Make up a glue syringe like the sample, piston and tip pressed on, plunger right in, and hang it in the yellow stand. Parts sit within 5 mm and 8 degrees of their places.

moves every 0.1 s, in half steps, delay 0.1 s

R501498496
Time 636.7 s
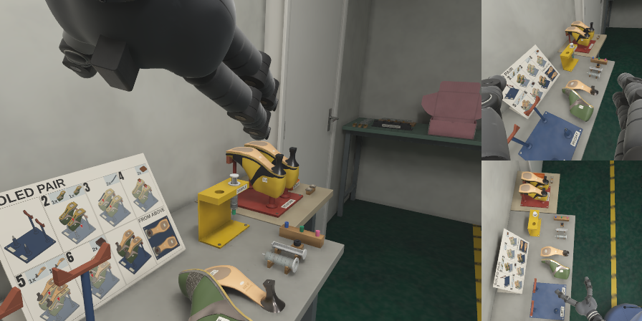C517 R487507333496543590597524493152t500408677i515590678m485590678e565393272

B502499497
B509498488
R500498500 B518495476
B526492464
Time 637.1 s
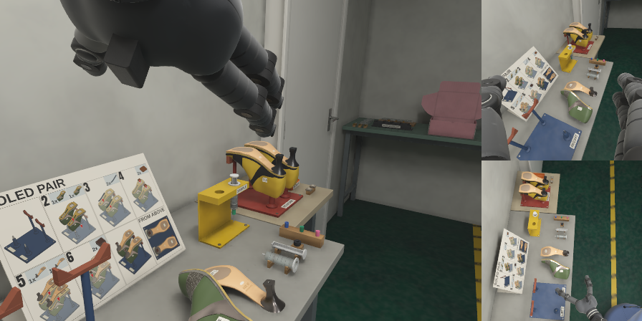C517 R490506339499543590597524490152t500408677i515590678m485590678e565393277

B534489453
B541487444
B546485436
B550483430
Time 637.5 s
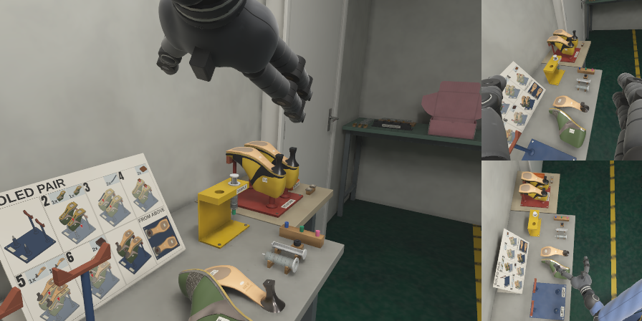C517 R506507373513543589594524475152t500408677i515590678m485590678e572393298

B552482428
B553481426
B552482427
B550483432
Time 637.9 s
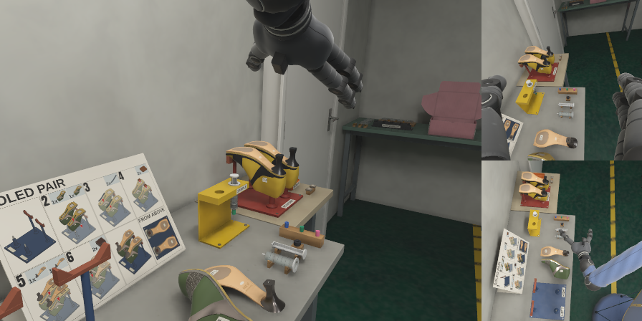C517 R542507416533543584585524454152t500408677i515590678m485590678e586393324

B546485438
B539487446
B532490455
B525492466
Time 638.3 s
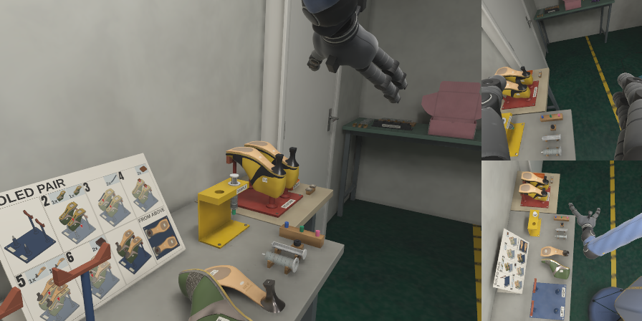C517 R567507436544543578578524443152t500408677i515590678m485590678e600393342

B516495479
B507498491
hold
hold
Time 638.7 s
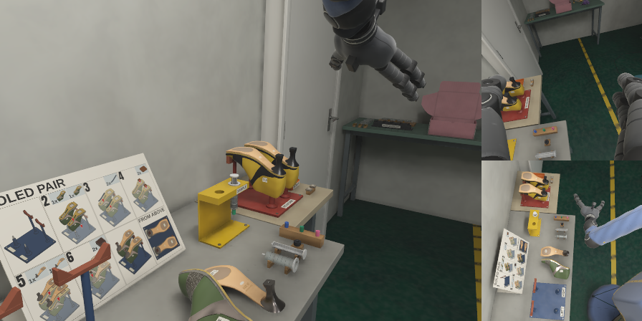C517 R574506441547543577576524440152t500408677i515590678m485590678e603393346

hold
hold
hold
hold
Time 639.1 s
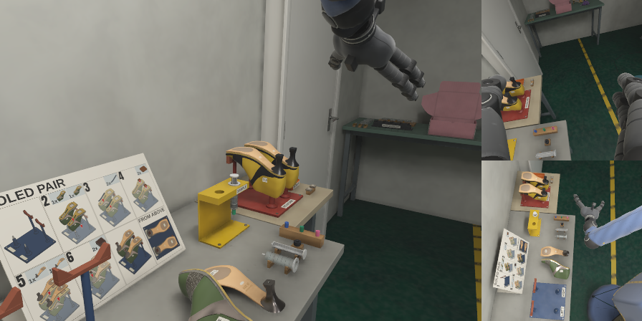C517 R574507442547543577576524439152t500408677i515590678m485590678e603393347

hold
hold
R497504497498498499500t500508500i500492500m500492500
R494512498496494499500t500512500i500488500m500488500
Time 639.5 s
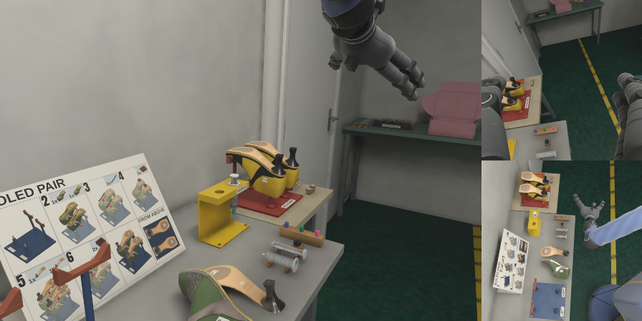C517 R574507441547544577576524440152t500410677i515588679m485588679e604393347

R490524499494488498500t500511500i500489500m500489500
R485536500492480499500t500509499i500490499m500490499
R482550498488474498500t500507499i500489499m500489499
R482560498486468498500t500506500i500489500m500489500
